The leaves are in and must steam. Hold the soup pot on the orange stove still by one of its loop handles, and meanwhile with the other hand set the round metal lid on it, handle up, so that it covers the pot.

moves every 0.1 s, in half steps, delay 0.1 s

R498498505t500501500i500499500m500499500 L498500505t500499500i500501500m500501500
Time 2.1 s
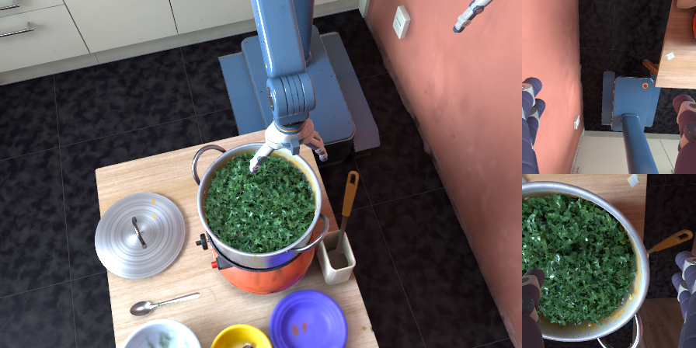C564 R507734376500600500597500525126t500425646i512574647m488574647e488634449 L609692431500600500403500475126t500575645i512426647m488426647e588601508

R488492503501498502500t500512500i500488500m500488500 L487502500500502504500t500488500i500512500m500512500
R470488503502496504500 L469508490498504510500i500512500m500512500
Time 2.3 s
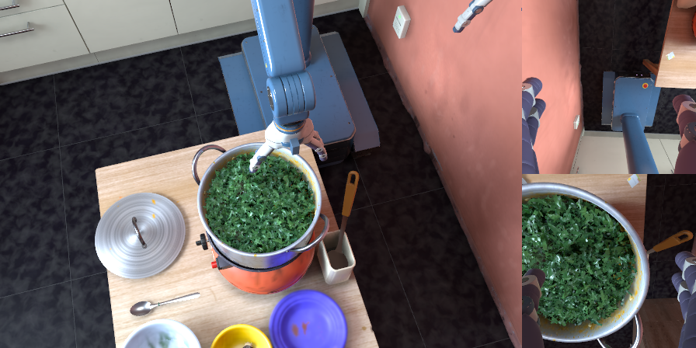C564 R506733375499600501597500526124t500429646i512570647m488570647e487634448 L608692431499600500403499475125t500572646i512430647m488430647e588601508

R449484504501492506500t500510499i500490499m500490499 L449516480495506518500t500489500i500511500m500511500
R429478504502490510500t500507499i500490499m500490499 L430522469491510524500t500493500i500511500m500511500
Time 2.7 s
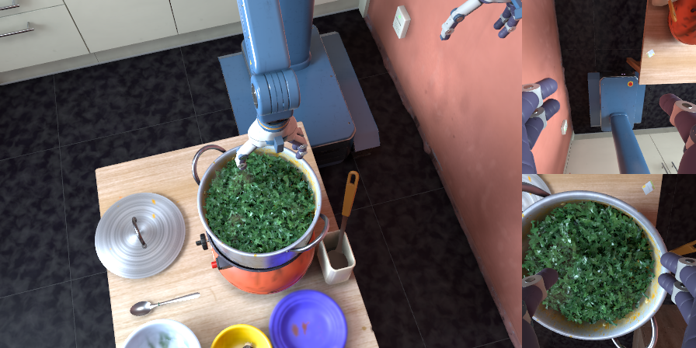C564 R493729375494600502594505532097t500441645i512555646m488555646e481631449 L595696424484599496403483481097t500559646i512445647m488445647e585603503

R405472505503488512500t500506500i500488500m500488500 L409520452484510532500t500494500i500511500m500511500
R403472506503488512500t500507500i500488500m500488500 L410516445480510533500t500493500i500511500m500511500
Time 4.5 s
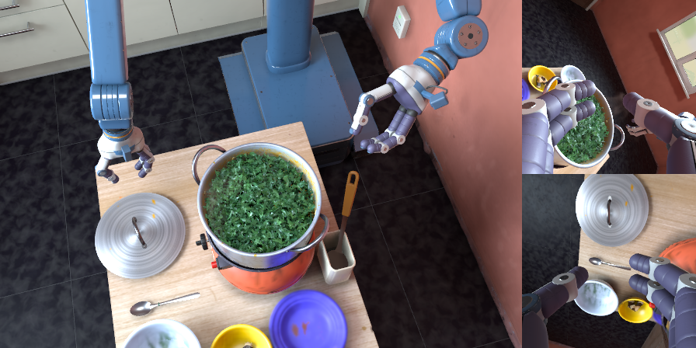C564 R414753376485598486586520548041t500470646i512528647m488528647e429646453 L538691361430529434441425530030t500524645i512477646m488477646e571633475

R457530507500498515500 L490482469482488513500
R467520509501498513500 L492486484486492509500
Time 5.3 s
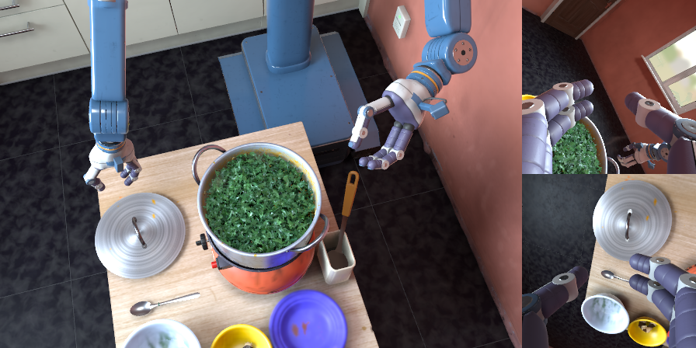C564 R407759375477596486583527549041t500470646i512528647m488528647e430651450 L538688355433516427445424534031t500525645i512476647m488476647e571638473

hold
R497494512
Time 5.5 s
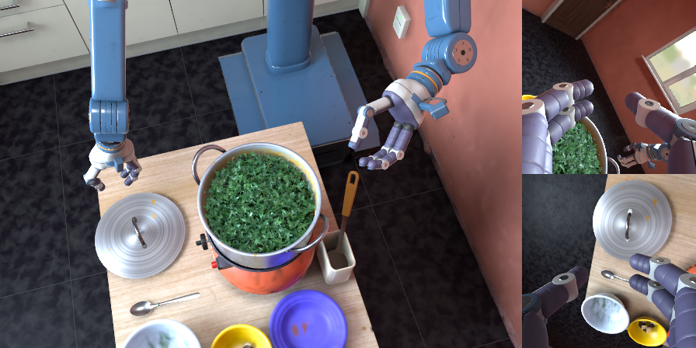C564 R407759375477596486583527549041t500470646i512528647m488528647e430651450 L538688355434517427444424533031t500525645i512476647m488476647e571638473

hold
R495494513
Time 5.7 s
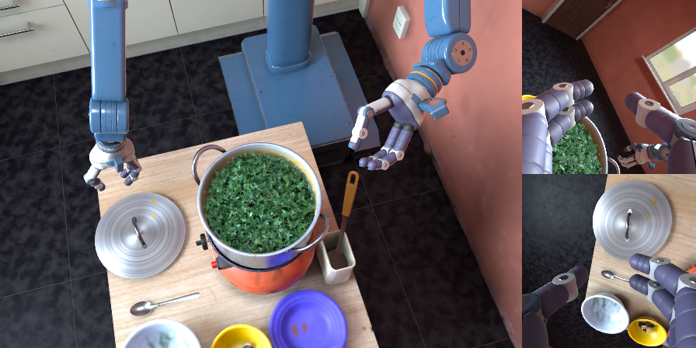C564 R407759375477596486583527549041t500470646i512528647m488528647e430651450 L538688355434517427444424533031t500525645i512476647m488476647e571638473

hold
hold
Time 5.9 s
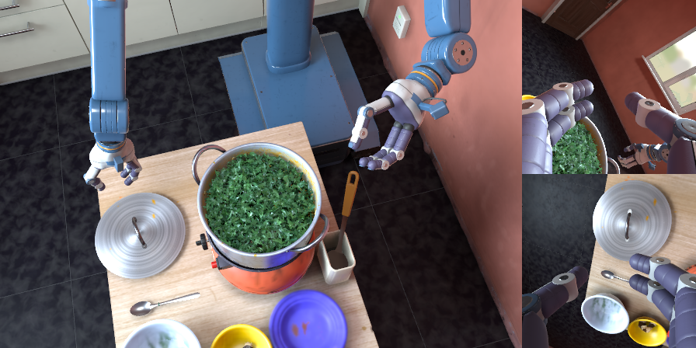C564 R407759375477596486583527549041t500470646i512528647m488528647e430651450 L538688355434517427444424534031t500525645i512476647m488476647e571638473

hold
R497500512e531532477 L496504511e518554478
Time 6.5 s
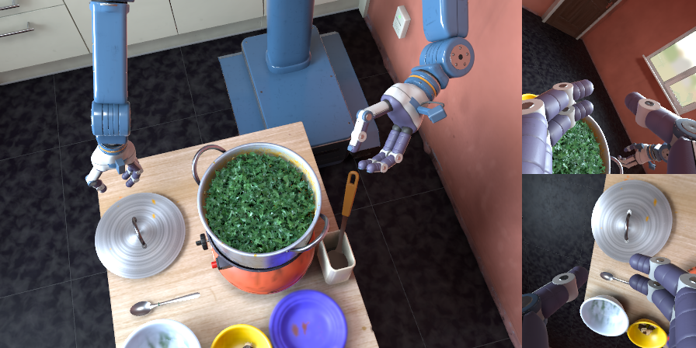C564 R407764376477596486583527549041t500470646i512528647m488528647e430656450 L538693355434517427444424534031t500525645i512476647m488476647e571643473

R498550510e534578473 L495554509e519598475
R498544510e532574474 L495548509e518596478
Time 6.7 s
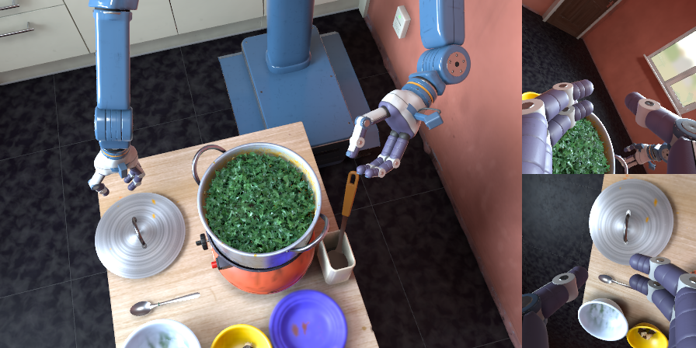C564 R407769375477596486583527549041t500470646i512528647m488528647e430661450 L538699355434517427444424534031t500525645i512476647m488476647e571648473

R498542510e531572477 L495544509e518594478
R496538511e529570477 L496540511e518590481
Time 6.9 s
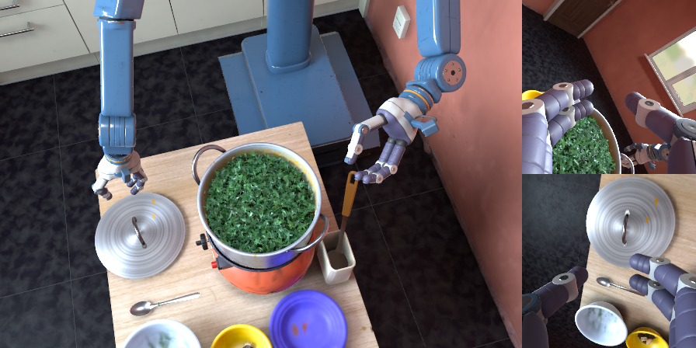C564 R407774375477596486583527549041t500470646i512528647m488528647e431666450 L537703355433516427444424534031t500525645i512476647m488476647e571653472

R497540512e529572477 L496544511e519592480
R496536511e527568478 L495540509e518588481
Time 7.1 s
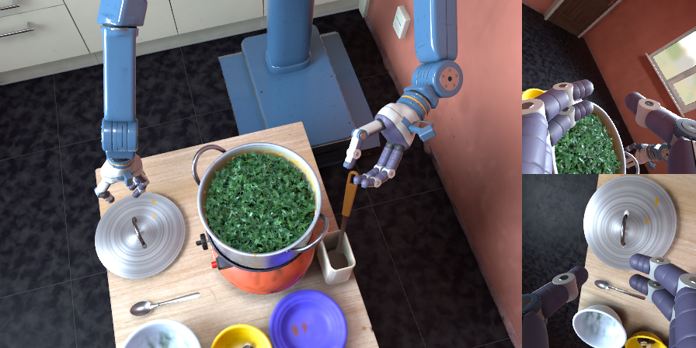C564 R407778375477596486583527549041t500470646i512528647m488528647e431668450 L538707355433517427444424534031t500525645i512476647m488476647e571655472

R498534510e527566478 L497538508e518586481
R498536510e527568478 L495538509e518586481
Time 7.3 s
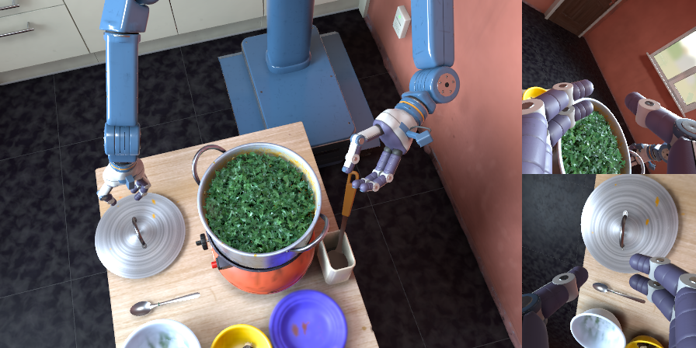C564 R407783375477596486583527549041t500470646i512528647m488528647e431675450 L537713355433517427444424534031t500525645i512476647m488476647e571662472

R498536510e527568478 L496540511e518588481
R496538511e527570478 L495542509e518588481
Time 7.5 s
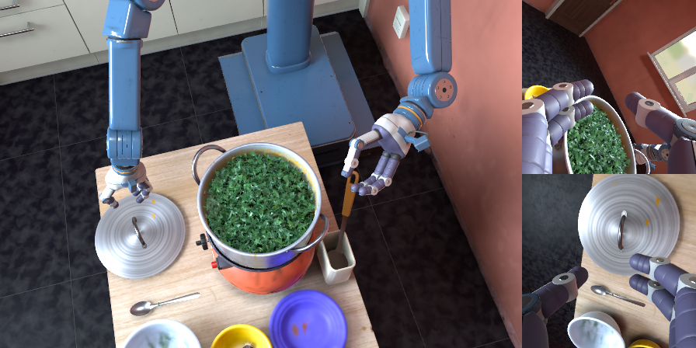C564 R407787376477596486583527549041t500470646i512528647m488528647e431677449 L537716355433517427444424534031t500525645i512476647m488476647e571664472

R496536511e526566479 L497538508e518586481
R498538510e526568479 L497540508e518586481
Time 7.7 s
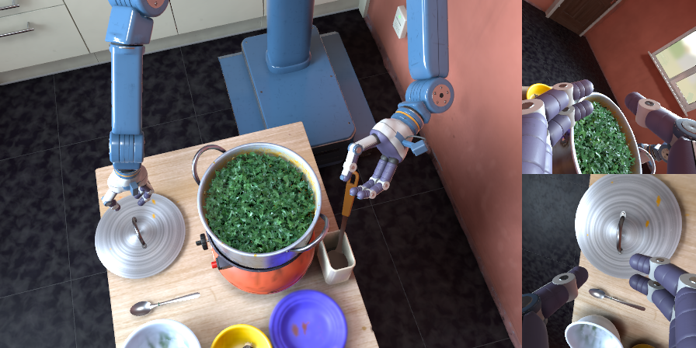C564 R407792376477596486583527549041t500470646i512528647m488528647e431684449 L537721355433517427444424533031t500525645i512476647m488476647e571671472

R498534510e526566481 L496536511e516584482
R497536508e526566479 L495538509e516586482
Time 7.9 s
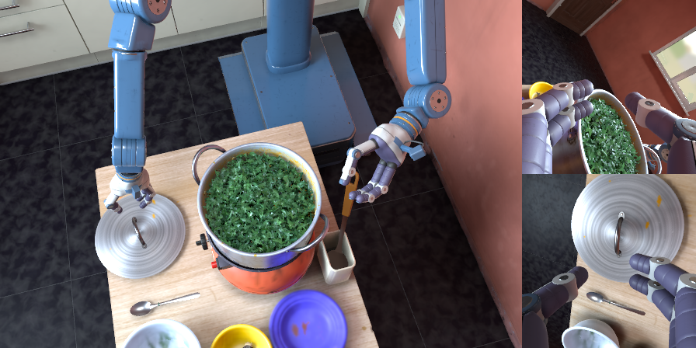C564 R407796375477596486583527549041t500470646i512528647m488528647e431688449 L538726355433517427444424533031t500525645i512476647m488476647e571675472

R498536510e526568479 L495538509e516586482
R498538510e526568479 L497542508e516588482
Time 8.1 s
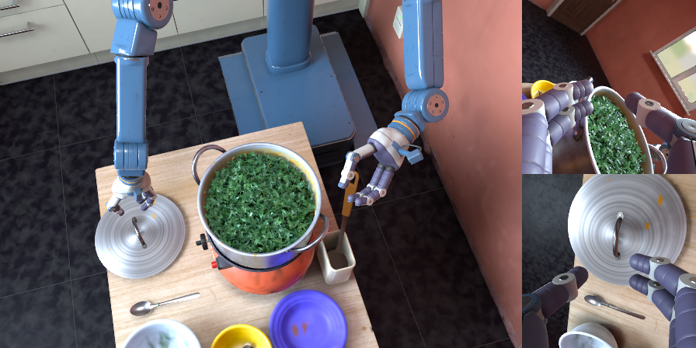C564 R407800376477596486583527549041t500470646i512528647m488528647e431690449 L537729355433517427444424534031t500525645i512476647m488476647e571677472

R498538510e526568479 L497542508e516586482
R498536510e526568479 L497540508e516584482
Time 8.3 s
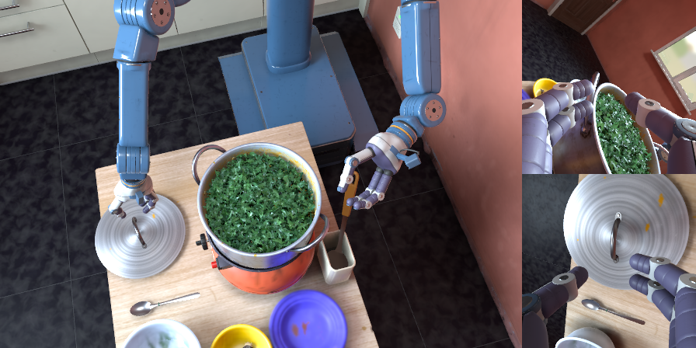C564 R407805376477596486583527549041t500470646i512528647m488528647e431697449 L538735355433517427444424533031t500525645i512476647m488476647e571684472

R497534508e525564482 L497536508e516582482
R497526508e523560483 L497528508e515578484
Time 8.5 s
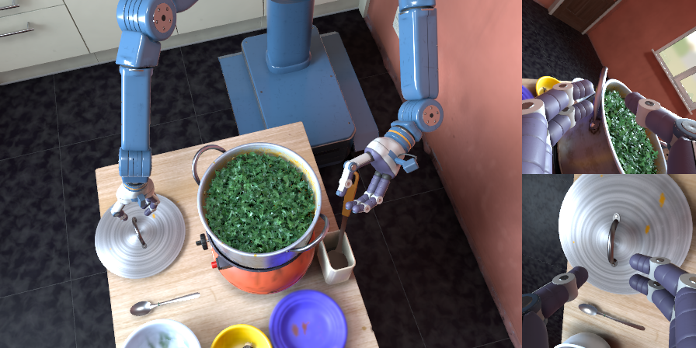C564 R407808376477596486583527549041t500470646i512528647m488528647e431699449 L537738355433517427444424533031t500525645i512476647m488476647e571686472

R498518510e521552484 L497520508e513570485
R498506510
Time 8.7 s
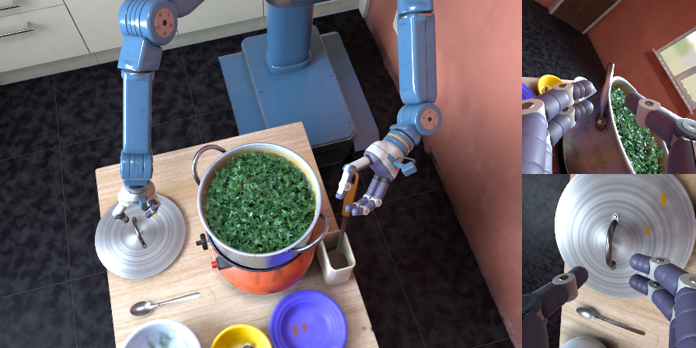C564 R407812375477596486583527549041t500470646i512528647m488528647e431704450 L538741355433517427444424534031t500525645i512476647m488476647e571692472

L496500511
R498496510
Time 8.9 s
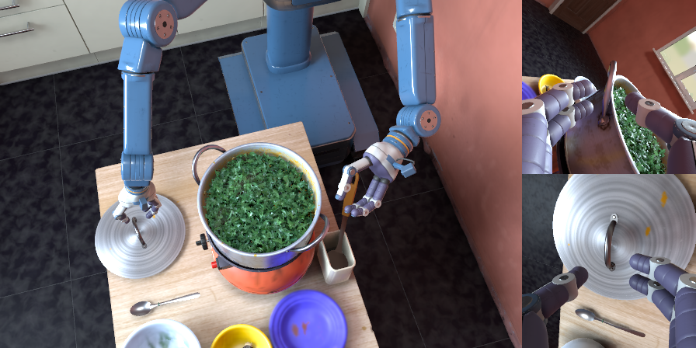C564 R407812375477596486583527549041t500470646i512528647m488528647e431705450 L538741355433516427444424534031t500525645i512476647m488476647e571692473

hold
hold
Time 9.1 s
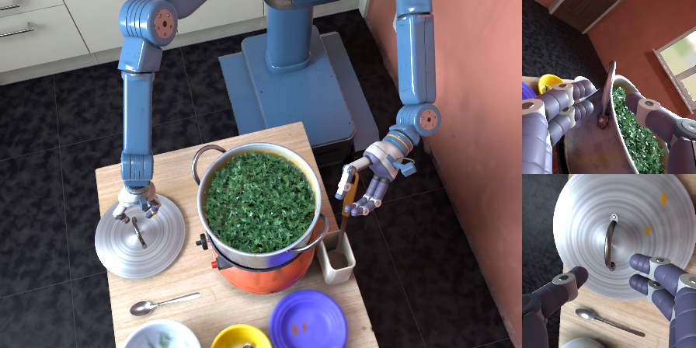C564 R407812376477596486583527549041t500470646i512528647m488528647e431705450 L538741355433516427444424534031t500525645i512476647m488476647e571692473

R494518505499506503500t500503500i500498500m500498500 L485502496t500498500i500502500m500502500
R487540501499510503500t500504499 L474504486501500497500t500497499
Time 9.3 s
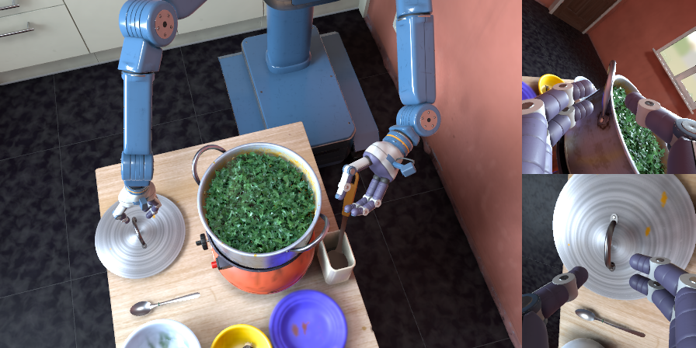C564 R407813375476596486583527548040t500471646i512528647m488528647e431706449 L537741354433516427445424534031t500524645i512477647m488477647e571693472

R481560498499512503500t500511497i500492498m500492498 L466508479503500496500t500489497i500509498m500509498
R480564496498512501500t500504499i500497499m500497499 L463508478t500497499i500503499m500503499
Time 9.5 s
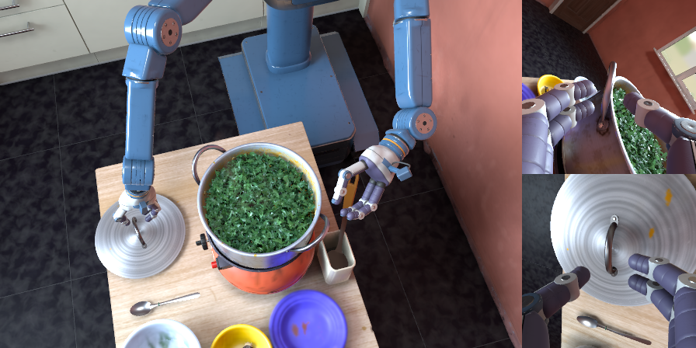C564 R405820374475596487585528545034t500475645i512526646m488526646e434712446 L534742351434518427443424533024t500521644i512479646m488479646e570697471

R484558499t500509498i500493499m500493499 L468506484502502499500t500491498i500508498m500508498
R487544501t500496502i500502501m500502501 L474504492t500500501i500501500m500501500
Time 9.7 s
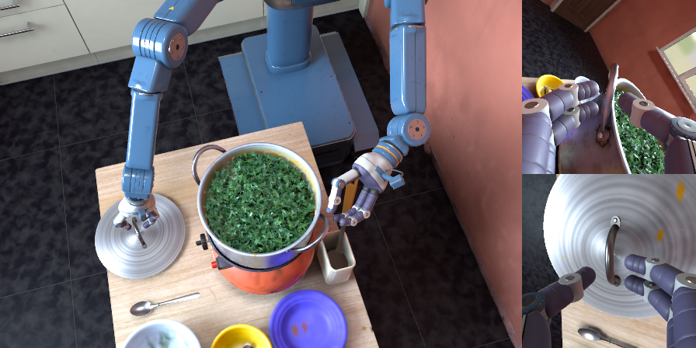C564 R403827373475596488587528542027t500479644i512523645m488523645e436719444 L530743347433519428443424533018t500517643i512482645m488482645e570702469

R489534505 L481502498t500494499i500505499m500505499
R492524506 L485502505t500506503i500496502m500496502
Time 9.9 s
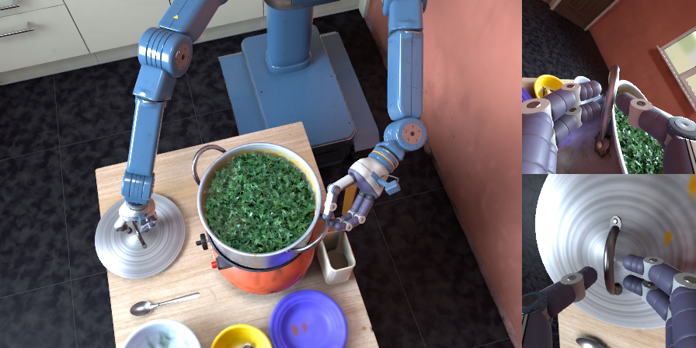C564 R403830373475596488587528542027t500478645i512523646m488523646e437722444 L529744346433519428443424532015t500516643i512484645m488484645e570704468

R494512507 L490500511t500506502
Lt500507502
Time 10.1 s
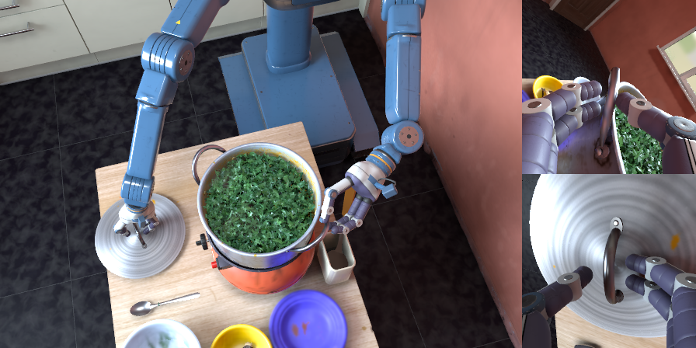C564 R402833372475596488586528542033t500474646i512525646m488525646e438727443 L527744344433519428443424532020t500519645i512482646m488482646e570708467

R499494512 Lt500503500
Lt500501500i500499500m500499500
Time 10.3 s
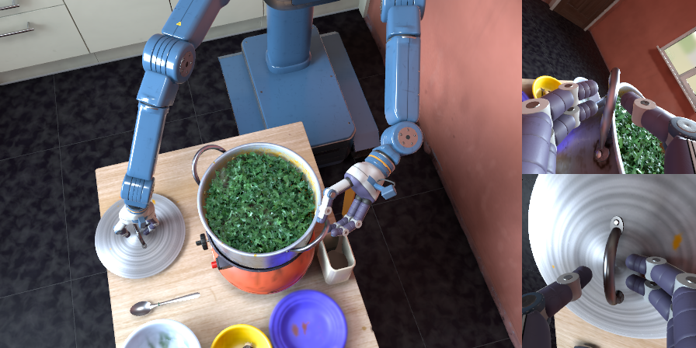C564 R402833372475596488586528542033t500474646i512525646m488525646e438727443 L527744344433519428443424533024t500521646i512481647m488481647e570708467

L499498521
hold
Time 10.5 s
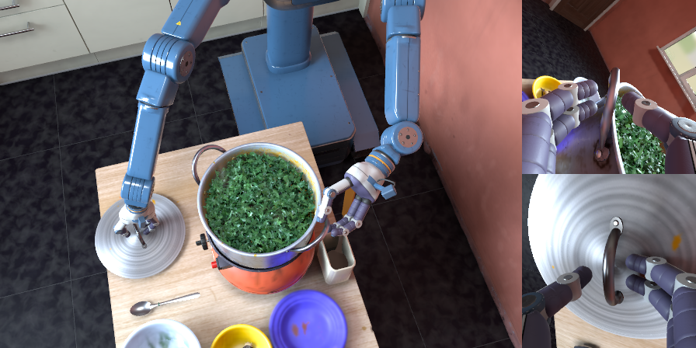C564 R402833372475596487586528542033t500474646i512525646m488525646e438727443 L527744344433519428443424533024t500522645i512480647m488480647e570708467

hold
Rt500506500i500496501m500496501 L497496521t500495500i500505500m500505500
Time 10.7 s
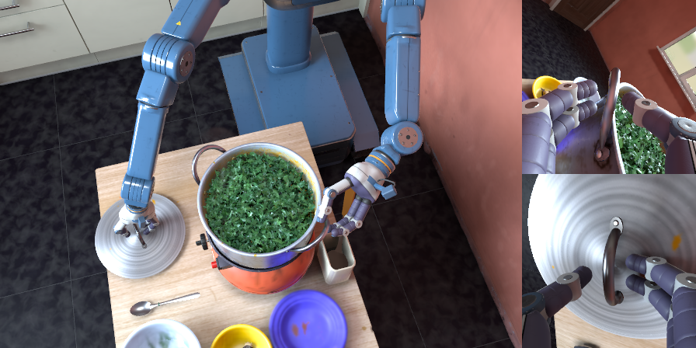C564 R402833372475596488586528542033t500474646i512525646m488525646e438727443 L527744344433519428443424533024t500522645i512480647m488480647e570708467

Ri500496500m500496500
Rt500506500i500495500m500495500 L495494522t500495500i500505500m500505500
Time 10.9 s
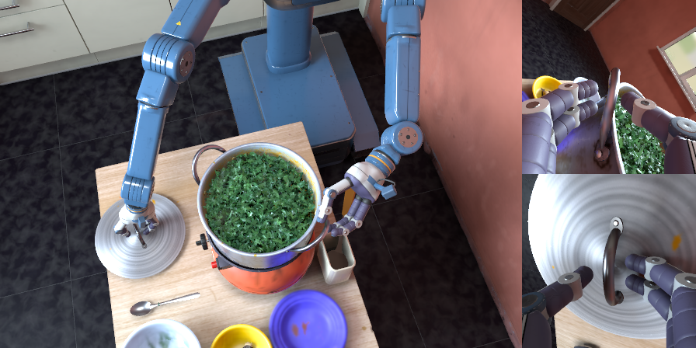C564 R402833372475596488586528542029t500477646i512523647m488523647e438727443 L527744344433519428443424532020t500519645i512482647m488482647e570708467

Rt500506500i500495500m500494500 L497496521t500495500i500506500m500506500
Rt500506500i500495500 Lt500495500i500505500m500505500
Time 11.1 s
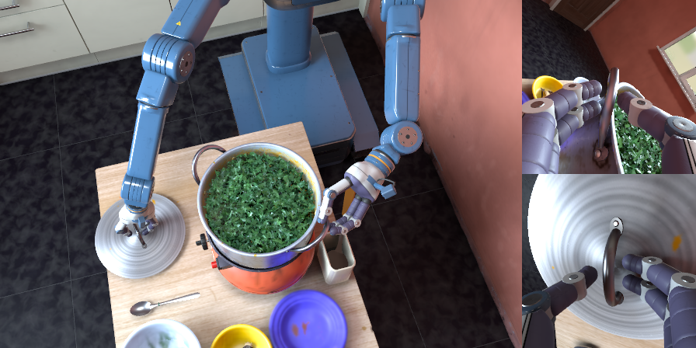C564 R402833372475596488586528542021t500481646i512520647m488520647e438727443 L527744344433519428443424532013t500516645i512486647m488486647e570708467

Rt500506500i500495500m500495500 Lt500495500i500506500m500506500
Rt500506500i500495500m500495500 Lt500498500i500506500m500506500
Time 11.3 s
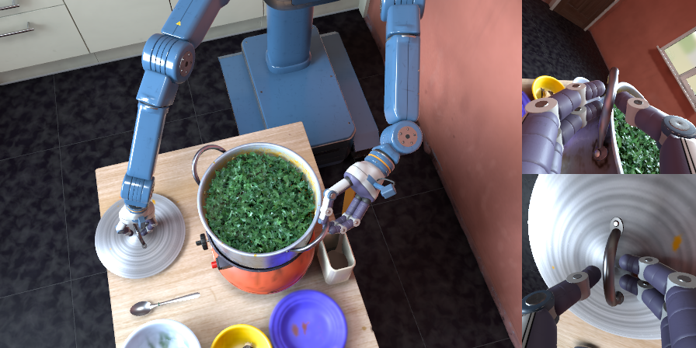C564 R402833372475596488586528542014t500485646i512517647m488517647e438727443 L527744344433519428443424533008t500513646i512489647m488488647e570708467

Rt500506500i500495500m500495500 Lt500501500i500506500m500501500
Rt500506500i500495500m500495500 Lt500498499i500501499m500503498
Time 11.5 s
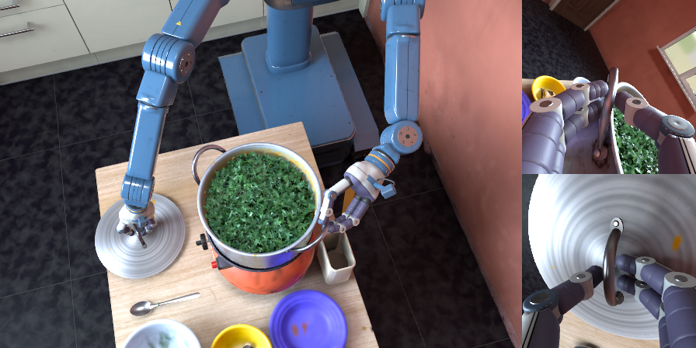C564 R402833372475596488586528542010t500488646i512515647m488515647e438727443 L527744344433519428443424533006t500513646i512491647m488489648e570708467

Rt500506500i500495500m500494500 Lt500493497i500502498m500505497
Ri500495500m500494500 Lt500491496i500503497m500507497
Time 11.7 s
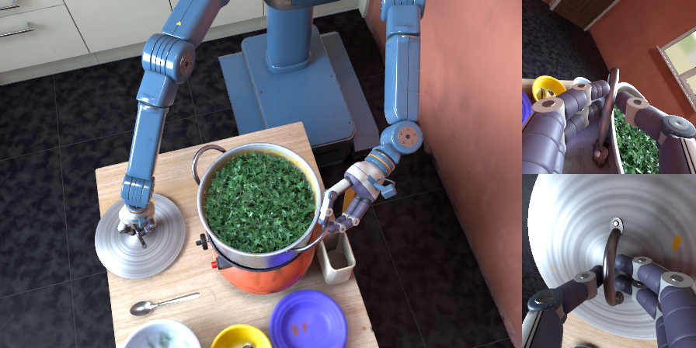C564 R402833372475596488586528542002t500492646i512511647m488511647e438727443 L527744344433519428443424533005t500513646i512492647m488490647e570708467

Ri500495500m500494500 Lt500492497i500504498
Ri500495500m500495500
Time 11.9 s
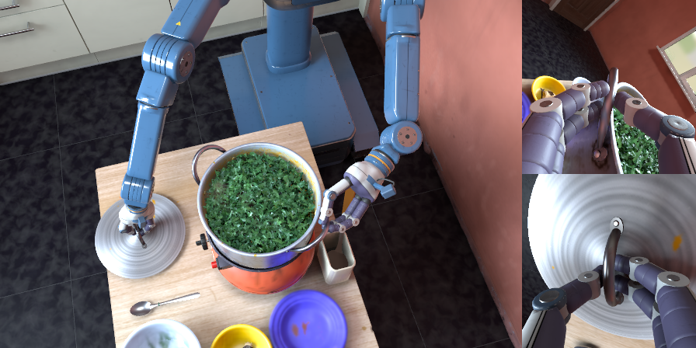C564 R402833372475596488586528542000t500494646i512509647m488508647e438727443 L527744344433519428443424533004t500512645i512492646m488490647e570708467

Rt500503499i500498499m500498499
Rt500505497i500497498m500496498
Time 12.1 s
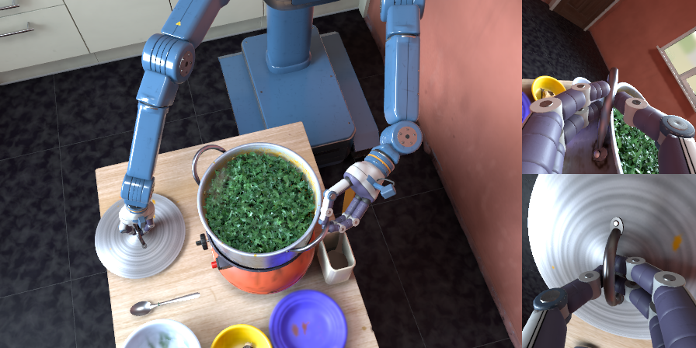C564 R402833372475596488586528542000t500495646i512506647m488506647e438727443 L527744344433519428443424533004t500512645i512493646m488490647e570708467

Rt500507497i500496498m500495498
Rt500507497
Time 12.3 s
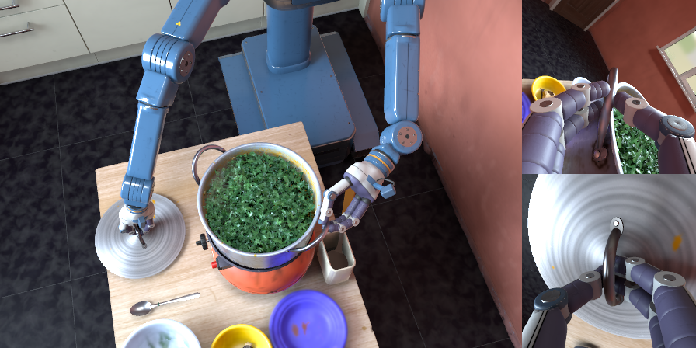C564 R402833372475596488586528542000t500496645i512506646m488505646e438727443 L527744344433519428443424533004t500512645i512493646m488490647e570708467

Rt500503499i500499500m500498499
Rt500503499
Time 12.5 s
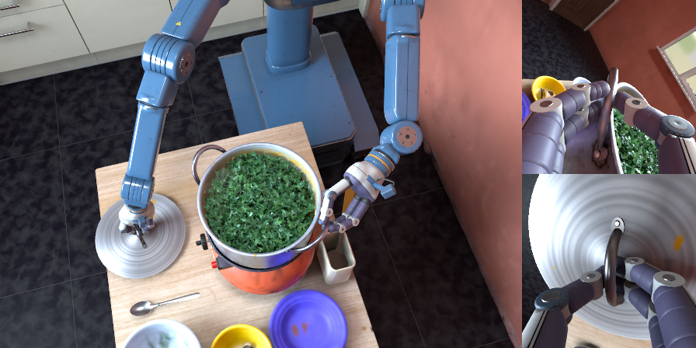C564 R402833372475596488586528542000t500497645i512506646m488505647e438727443 L527744344433519428443424533004t500512645i512493646m488490647e570708467

hold
Rt500501499m500498499
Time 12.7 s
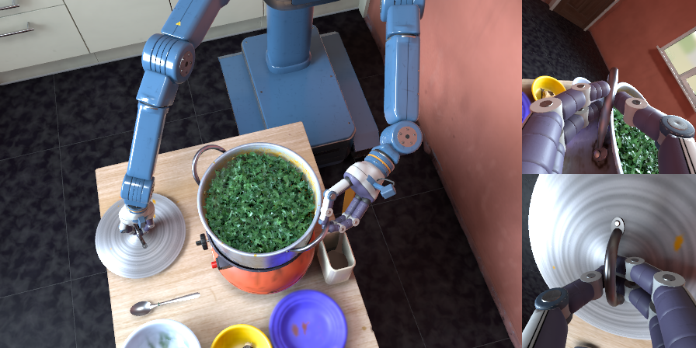C564 R402833372475596488586528542000t500496645i512506646m488505646e438727443 L527744344433519428443424533004t500512645i512493646m488490647e570708467

hold
hold
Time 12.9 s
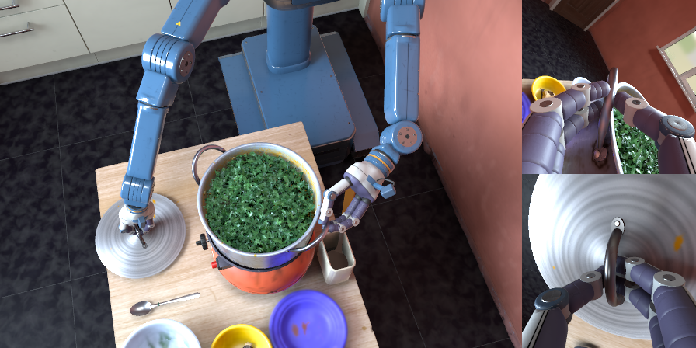C564 R402833372475596488586528542000t500496645i512506646m488505646e438727443 L527744344433519428443424533004t500512645i512493646m488490647e570708467

R500468509t500502499
R502440508
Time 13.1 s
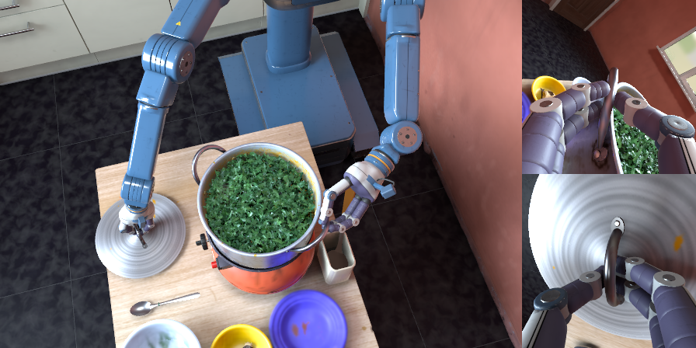C564 R402832372475596488586528542000t500496645i512506646m488505646e438726443 L527744344433519428443424533004t500512645i512493646m488490647e570708467

R502416508t500504499
R501406511501498502500t500509497i500495498m500494498
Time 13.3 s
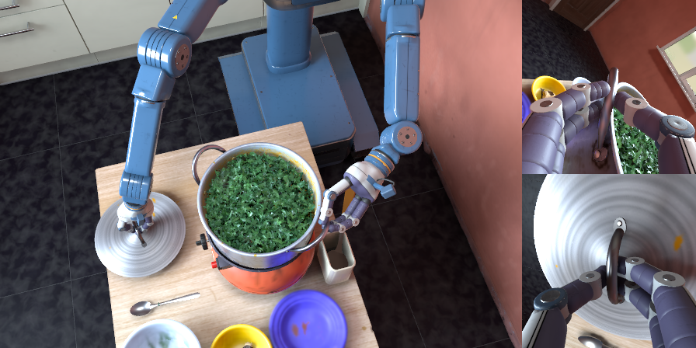C564 R402824372475596487586528542000t500496645i512506646m488505646e436718444 L527744344433519428443424533004t500512645i512493646m488490647e570708467

R502394510501496502500t500514493i500490495m500490495 Lt500492497m500507497
R504386509501494502500t500514493i500489495m500489495 Lt500493497i500502499
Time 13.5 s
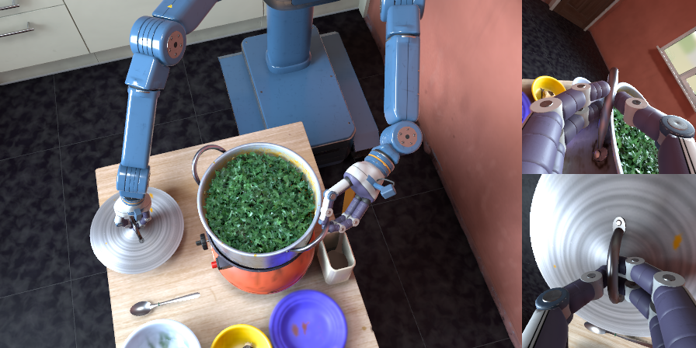C564 R402817372475596487586528543000t500498645i512506646m488506647e435714446 L527744344433519428443424533004t500512645i512493646m488490647e570708467

R504384509501492502500t500513493m500489495
R505382511502490499500 Lt500492497i500503499
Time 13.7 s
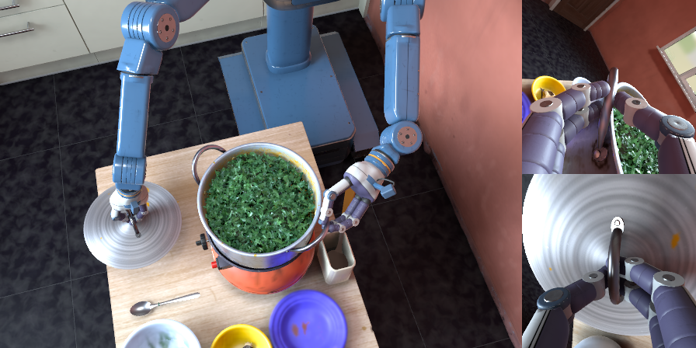C564 R403806372475596486584528545000t500499644i512505646m488505646e432706449 L527744344433519428443424533004t500512645i512492646m488490647e570708467

R505384511502490499500
R506382508500490500500 Li500504499m500508497
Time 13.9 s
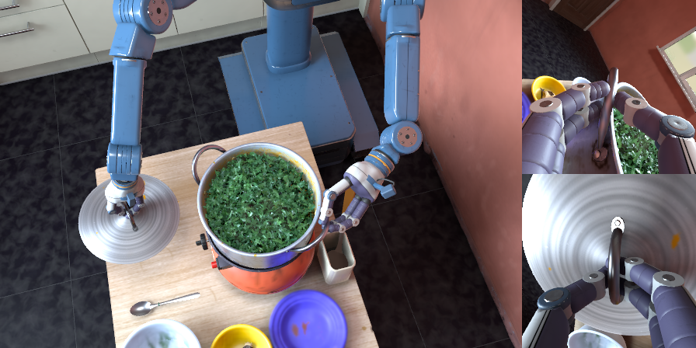C564 R404794372476596485583528549000t500499644i512505646m488505646e429699453 L527744344433519428443424533004t500512645i512492646m488490647e570708467

R506384508501490502500
R506380508501488502500 Lt500491496m500509496
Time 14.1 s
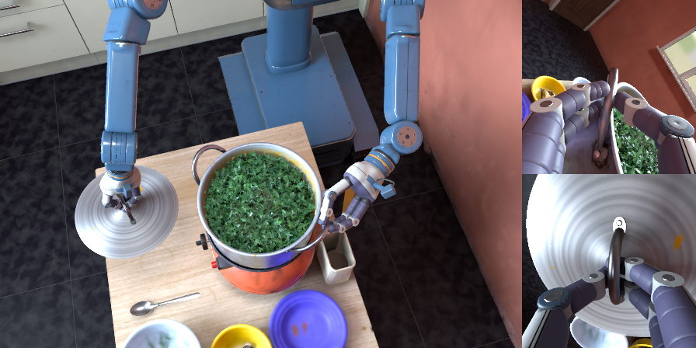C564 R405779372477596484580528553000t500499644i512505646m488505646e426690459 L527744344433519428443424533004t500512645i512493646m488490647e570708467

R506384508503488501500 Lt500493497i500502499m500507497
R506386508502490499500 Li500503499
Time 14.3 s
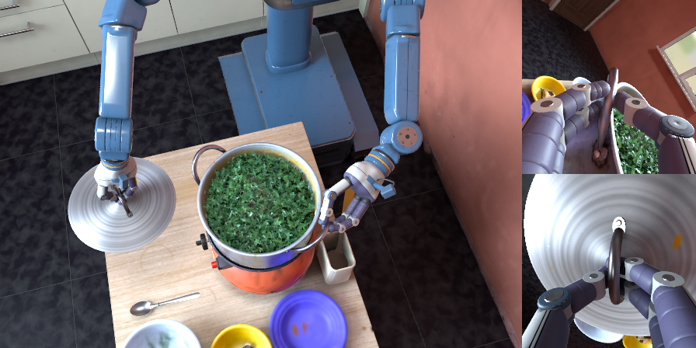C564 R406768372477596483577528557000t500499644i512505646m488505646e426686462 L527744344433519428443424533004t500512645i512493646m488490647e570708467

R506384508500490500500 Lt500492497m500508497
R506382508500490500500 Lt500493497i500502499m500507497
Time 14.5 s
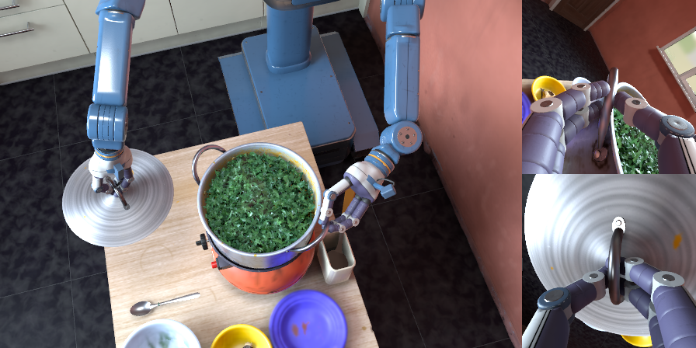C564 R406759371478596483576528559000t500499644i512505646m488505646e426684463 L527744344433519428443424533004t500512645i512493646m488490647e570708467

R511384508500490500500 Lt500492497i500503499m500508497
R514386507500488500500 Lt500491497i500504499
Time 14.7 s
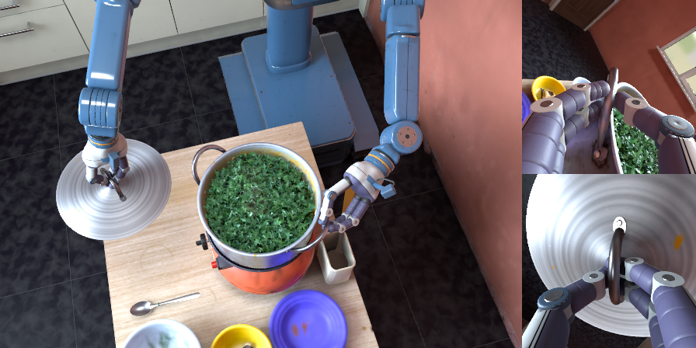C564 R407744371479596481573528562000t500499644i512505646m488505646e428678466 L527744344433519428443425533004t500512645i512492646m488490647e570708467

R527392505500488500500 Lt500493497i500502499m500507497
R544396504500488500500 Lt500492497i500503499m500508497
